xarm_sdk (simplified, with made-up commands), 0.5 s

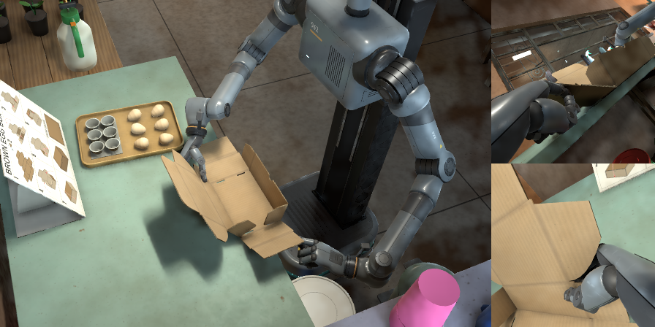R 544 22 834, -12 90 -42, 92 -6 -39, 0, tips 17 40 123, 24 54 124, 6 52 124, -13 49 121. L 410 358 780, 56 -53 -63, -46 44 -78, 0, tips 36 -77 95, 30 -110 120, 6 -40 65, -13 -38 60. Base. Camera 962 914 2080, -35 -54 -76, -87 49 4
right.set_servo_cartesian([544.2, 22.1, 833.5, -137.7, -55.1, 49.5])
right.set_gripper_position(0)
right.move_thumb(17.0, 40.2, 122.9)
right.move_index(24.1, 54.3, 124.1)
right.move_middle(5.6, 51.6, 124.2)
right.move_ring(-12.7, 49.0, 121.0)
left.set_servo_cartesian([409.9, 358.1, 780.1, -129.2, 0.2, -133.5])
left.set_gripper_position(0)
left.move_thumb(35.7, -77.0, 94.6)
left.move_index(29.6, -110.2, 120.4)
left.move_middle(5.6, -40.3, 65.0)
left.move_ring(-13.0, -37.6, 59.6)
base.move(0.0, 0.0, 0.0)

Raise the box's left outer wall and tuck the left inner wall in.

right.set_servo_cartesian([529.3, 23.7, 831.1, -162.1, -61.0, 70.3])
right.move_thumb(22.7, 76.4, 102.8)
right.move_index(22.1, 32.1, 112.4)
right.move_middle(5.6, 39.2, 117.5)
right.move_ring(-12.6, 44.4, 118.3)
left.set_servo_cartesian([409.7, 358.1, 780.3, -129.2, 0.2, -133.5])
left.move_thumb(35.4, -77.4, 94.1)
left.move_index(29.7, -111.2, 120.3)
left.move_middle(5.6, -40.2, 65.6)
left.move_ring(-12.9, -37.7, 59.8)
